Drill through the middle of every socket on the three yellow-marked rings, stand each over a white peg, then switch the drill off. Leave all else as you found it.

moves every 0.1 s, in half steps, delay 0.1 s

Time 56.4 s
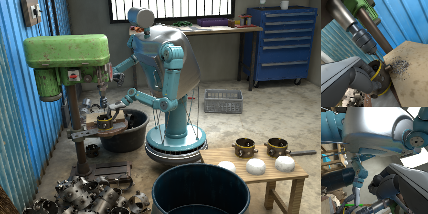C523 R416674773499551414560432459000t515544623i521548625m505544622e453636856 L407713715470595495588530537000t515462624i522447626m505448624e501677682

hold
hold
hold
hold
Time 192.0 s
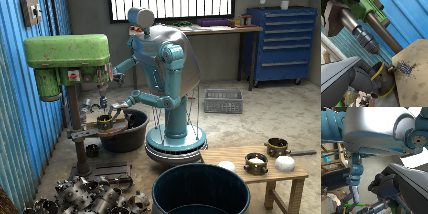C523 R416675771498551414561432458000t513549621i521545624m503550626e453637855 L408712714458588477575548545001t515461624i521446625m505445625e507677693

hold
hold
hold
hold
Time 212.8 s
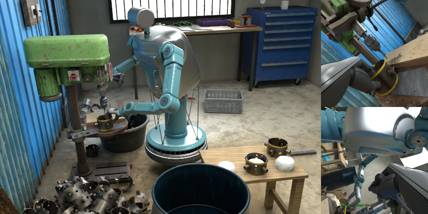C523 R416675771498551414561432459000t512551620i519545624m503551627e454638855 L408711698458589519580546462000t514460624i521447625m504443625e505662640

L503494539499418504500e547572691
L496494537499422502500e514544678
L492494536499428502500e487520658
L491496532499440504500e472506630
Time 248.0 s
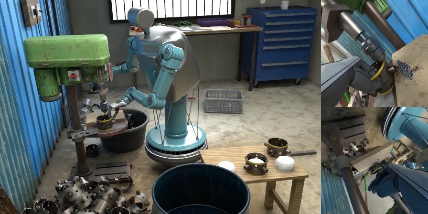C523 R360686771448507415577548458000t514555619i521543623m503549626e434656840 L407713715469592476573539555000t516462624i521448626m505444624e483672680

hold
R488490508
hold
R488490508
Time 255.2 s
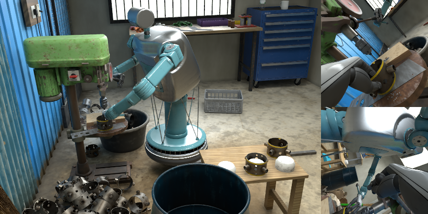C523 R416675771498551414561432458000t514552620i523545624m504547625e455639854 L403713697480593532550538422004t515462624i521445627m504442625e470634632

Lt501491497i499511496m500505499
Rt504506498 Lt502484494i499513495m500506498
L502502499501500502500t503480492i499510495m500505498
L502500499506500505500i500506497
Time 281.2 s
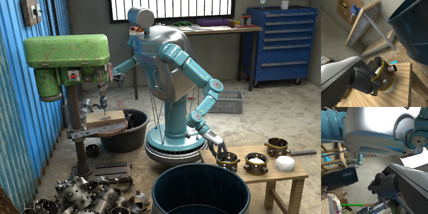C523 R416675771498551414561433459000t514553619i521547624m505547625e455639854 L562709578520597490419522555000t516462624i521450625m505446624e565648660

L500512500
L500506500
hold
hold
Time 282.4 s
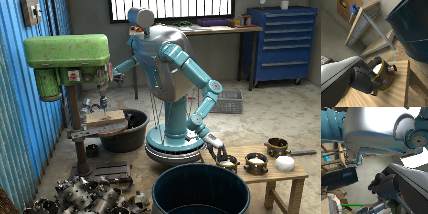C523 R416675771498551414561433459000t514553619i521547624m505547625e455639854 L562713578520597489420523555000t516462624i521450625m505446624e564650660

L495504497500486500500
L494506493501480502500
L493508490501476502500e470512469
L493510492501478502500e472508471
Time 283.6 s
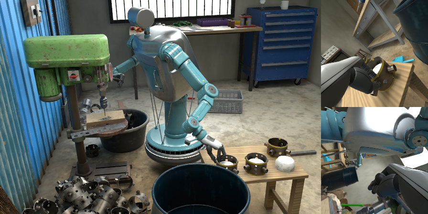C523 R416675771498551414561433459000t514553619i521547624m505547625e455639854 L561713576521598494410522537000t516462624i521450625m505446624e557652653

Rt500503499
hold
Lt504477490m500503499
hold
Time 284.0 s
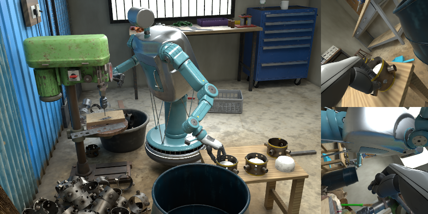C523 R416675771498551414561433459000t514553619i521547624m505547625e455639854 L561713576521598494410522537000t516462624i521450625m505446624e557652653

hold
L497512497501494502500
L496512495501488502500
L493514492502482501500
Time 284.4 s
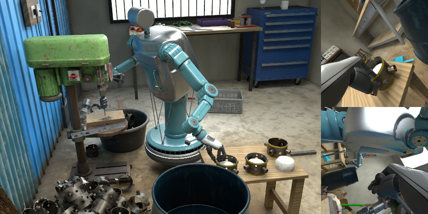C523 R416675771498551414561433459000t514553619i521547624m505547625e455639854 L561713576521598494409522536000t515462624i521450625m505445624e557653653

L493516490502478501500
L493518490502480501500t502481493i499512494m500504498
L496518493503486503500
L496520495
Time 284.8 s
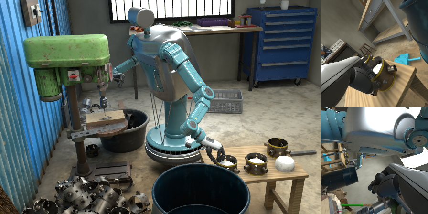C523 R416675771498551414561433459000t514553619i521547624m505547625e455639854 L560713575521598498405521521000t515462624i521450625m505445624e551654648

hold
L496520501
hold
hold
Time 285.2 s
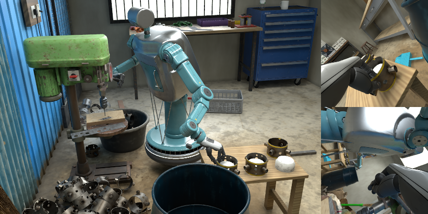C523 R416675771498551414561433459000t514553619i521547624m505547625e455639854 L560713574521598499404521518000t515462624i522451625m505445625e549654647

hold
hold
hold
hold
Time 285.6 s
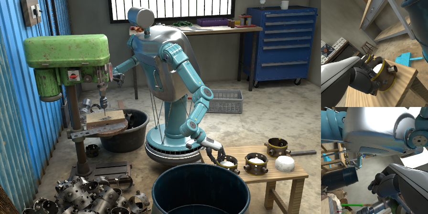C523 R416675771498551414561433459000t514553619i521547624m505547625e455639854 L560713574521598498404521519000t515462624i522451625m505445625e549654647

hold
hold
hold
hold
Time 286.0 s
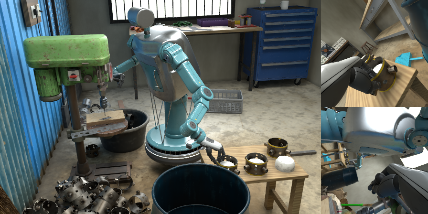C523 R416675771498551414561433459000t514553619i521547624m505547625e455639854 L560713574521598498404521519000t515462624i522451625m505445625e549654647

hold
hold
hold
hold
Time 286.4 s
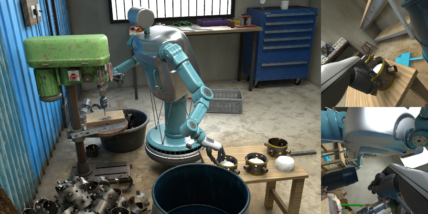C523 R416675771498551414561433459000t514553619i521547624m505547625e455639854 L560713574521598498404521519000t515462624i522451625m505445625e549654647

hold
hold
hold
L496522501t502487495i498508496m500503498
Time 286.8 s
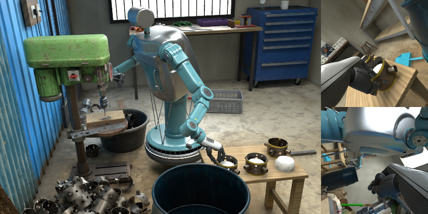C523 R416675771498551414561433459000t514553619i521547624m505547625e455639854 L560713574521598498404521519000t515462624i522451625m505445625e549654647

L496520501t500496499i499502499m500501500
L496518501t500501500i500499500m500499500
L499514502
L498506501502500501500t500501500i501499500m500499500
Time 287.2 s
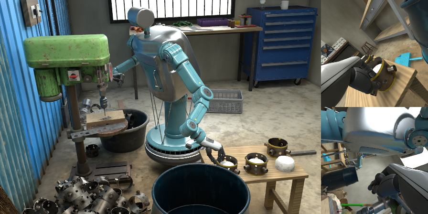C523 R416675771498551414561433459000t514553619i521547624m505547625e455639854 L559713574521598498404521519001t514463624i521449626m505444625e549654646

Rt499502499 L498498499501500498500t501501500i501498500m500498500
L495478497498500492500t501505500i501492500m500494500
L495456497494500487500t501506500i501485500m500493500
L499444496493500483500t500504500i499490500m500496501
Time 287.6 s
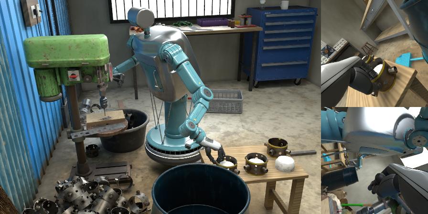C523 R416675771498551414561433459000t514553619i521546624m505547625e455639854 L559711573523597498405523519006t515465625i522446626m505442625e549654646

L506448498492500481500t500501500i499496500
L524468510493502485500
L545494526497502489500e537490526
L572516545498508492500
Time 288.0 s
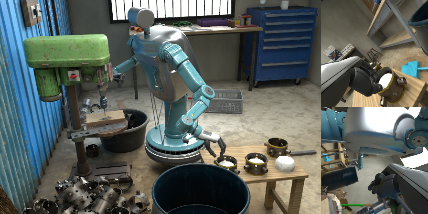C523 R416675771498551414561433459000t514553619i521546624m505547625e455639854 L560701573534594493408535518017t515469625i521437626m505437626e552652647

L591526558499516496500
L601516572500526500500
L601498578500534500500e590448617
L603480578500538500500e585426621
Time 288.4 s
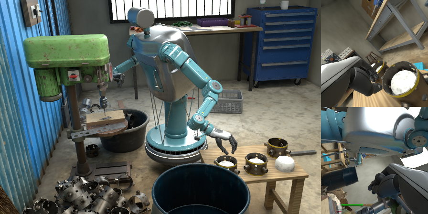C523 R416675771498551414561433459000t514553619i521546624m505547625e455639854 L579704585536592488412538528015t516468624i521438625m505437626e567648663

L604464573500536500500e567416620
L607460570499526498500e548418603
L610468567499514498500e529430583
L614480560500500500500e515452556
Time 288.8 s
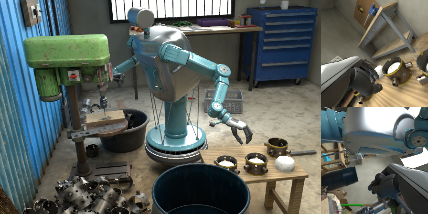C523 R416675771498551414561433459000t514553619i521546624m505547625e455639854 L598699599533592480421538547016t515468624i521438625m505437626e581631687

L617492555500488500500e507470536
L606502545498480501500e501490516
L593508539498478501500
L564508527500482500500
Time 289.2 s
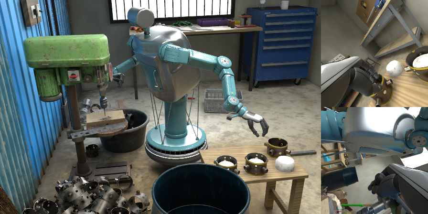C523 R416675771498551414561433459000t514553619i521546624m505547625e455639854 L625696612534592481419539544016t515468624i521438625m505437626e583624695

L538504514499490498500
L517502507499494498500
L507502504
hold
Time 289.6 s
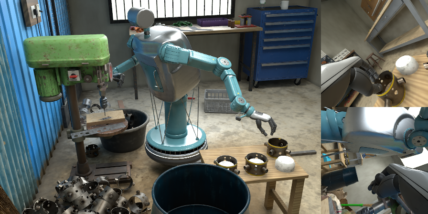C523 R416675771498551414561433459000t514553619i521546624m505547625e455639854 L635697616535592484415539536016t515468624i521438625m505437626e583626695

hold
L500500500
hold
hold
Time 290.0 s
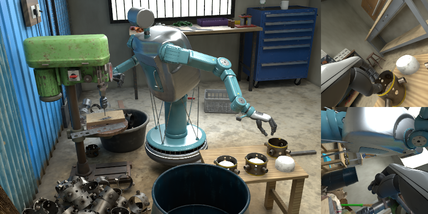C523 R416675771498551414561433459000t514553619i521546624m505547625e455639854 L635697616536592484415539536016t515468624i521438625m505437626e583626694

hold
hold
hold
hold
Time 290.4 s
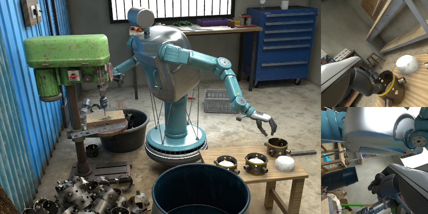C523 R416675771498551414561433459000t514553619i521546624m505547625e455639854 L635697616536592484415539536016t515468624i521438625m505437626e583626694

Rt498502500i498487494
hold
hold
hold
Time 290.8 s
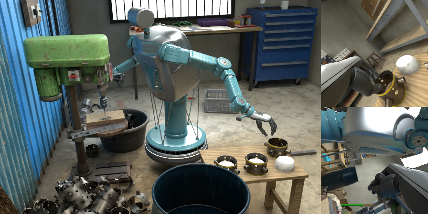C523 R416675771498551414561433459000t514553619i522546624m505546625e455639854 L635697616536592484415539536016t515468624i521438625m505437626e583626694

L501510502500498500500
L501522502500496500500
L498536501500494500500e494522481
L498546501500494500500e492528480
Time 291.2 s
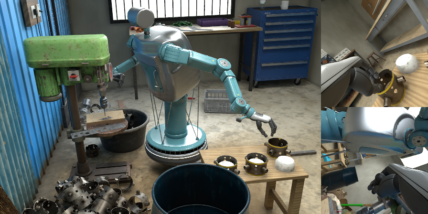C523 R416675771498551414561432459000t514553620i522546624m505546625e455639854 L635699616536592485415539535016t515468624i521438625m505437626e582628694

L500550500e486538481
L501548502t500497500i500503500m500504500
L500536500t500494500i500505500m500506500
L500522500i500506500
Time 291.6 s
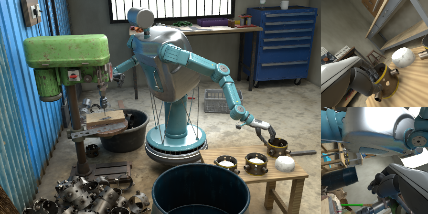C523 R416675771498551414561433459000t514553620i522546624m505546625e455639854 L635709616536592486414539532016t515468624i521438625m505438626e580635690

L500510500t500495500i500506500m500506500
Lt500495500i500506500m500506500
Lt500501500i500506500m500506500
Lt500496498i500503498m500502498
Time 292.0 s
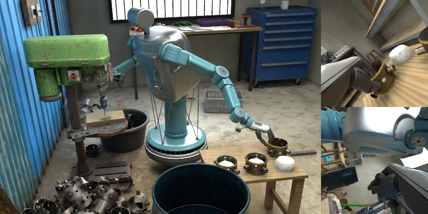C523 R416675771498551414561432459000t514553620i522546624m505546625e455639854 L635713616536592486414539532002t515463625i521445626m505445626e579637689

Lt501488495i499507496m500503497
Lt502480492i499510494m500504496
Lt502480493m500506497
Lt502482493i499510496
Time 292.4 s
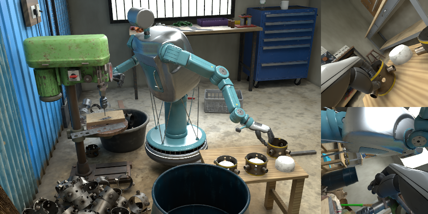C523 R416675771498551414561432459000t514553620i522546624m505546625e455639854 L635713616536592486414539532000t515461624i521447625m504446625e579637689

L500492500499500498500
L500486500499500496500m500507496
L501478502496500495500
L499472502496500493500
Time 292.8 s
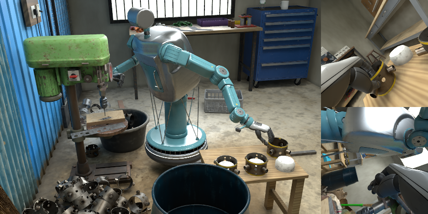C523 R416675771498551414561432459000t514553620i522546624m505546625e455639854 L635712616537592486414540532000t515460624i521447625m504446625e579637689

L499470502497500490500
L498472501498500492500
L500480500
hold
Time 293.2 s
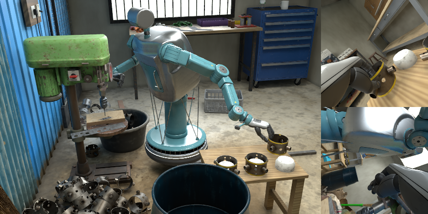C523 R416675771498551414561432459000t514553620i522546624m505546625e455639854 L635707616541590484416544531000t515460624i521447625m504446625e579635692

hold
hold
hold
hold
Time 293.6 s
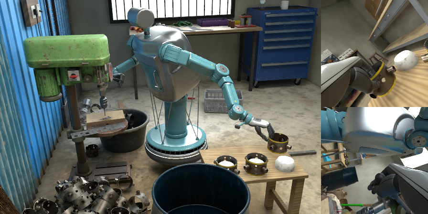C523 R416675771498551414561432459000t514553620i522546624m505546625e455639854 L635706616542590484416545531000t515460624i521447625m504446625e579635692

L500498500499500498500
hold
hold
L500496500
